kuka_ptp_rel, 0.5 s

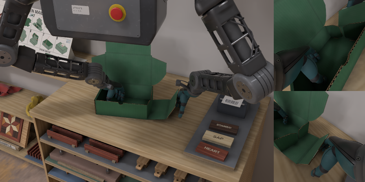R joints -20 39 -30 104 25 -34 24, 289 -183 31, -20 23 -95, 95 27 -14, 79, tips 15 0 124, 21 95 125, 4 93 125, -13 94 122. L joints -6 36 -58 102 -19 -42 59, 293 108 17, 0 0 -100, -94 34 0, 62, tips 15 -7 124, 20 -85 125, 4 -83 124, -12 -87 122. Torso joints 717. Base. Camera -904 -357 897, 81 24 -54, 28 -96 -2

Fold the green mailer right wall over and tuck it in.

R: PTP_REL {A1 -5.94, A2 -10.95, A3 3.08, A4 5.24, A5 -18.08, A6 -0.34, A7 4.37}
R: GRIP(80.2)
L: PTP_REL {A1 -0.02, A2 0.13, A3 0.03, A4 0.07, A5 0.04, A6 0.01, A7 -0.01}
L: GRIP(61.7)
